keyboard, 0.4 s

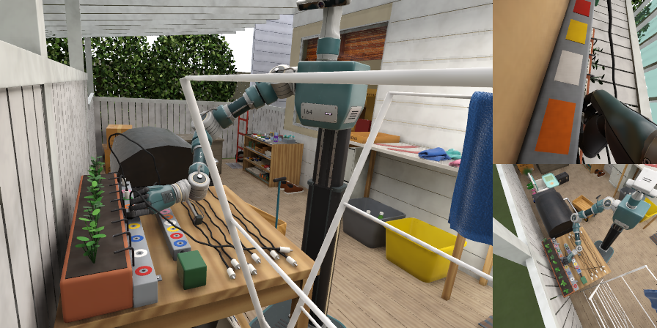R -315 369 792, -93 35 -7, -2 -25 -97, 0, tips 10 42 103, 18 62 107, 6 46 63, -10 43 56, -22 42 51. Base. Camera 421, 2 25 97, 100 -6 0

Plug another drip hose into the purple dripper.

> a2 r16 s8 i5 q1 thumb -5 -22 16 index -5 20 16 middle 0 -1 6 ring 0 -1 4 little 1 -1 3 B 0 0 -0.1
